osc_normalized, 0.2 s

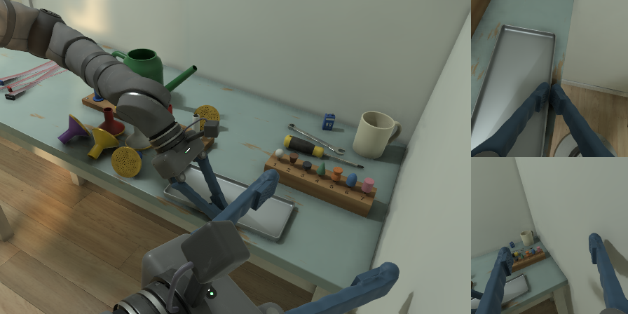R 555 -266 1096, 94 33 -11, 33 -94 -4, 124. L 568 15 824, 43 -47 -77, -73 -68 0, 2. Camera 380 -441 1359, 33 71 -63, 93 -37 7

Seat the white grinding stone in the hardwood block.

[0.000, 0.000, 0.000, 0.000, 0.000, 0.000, -1.00, 0.141, -0.132, 0.000, 0.001, 0.004, 0.016, 1.00]
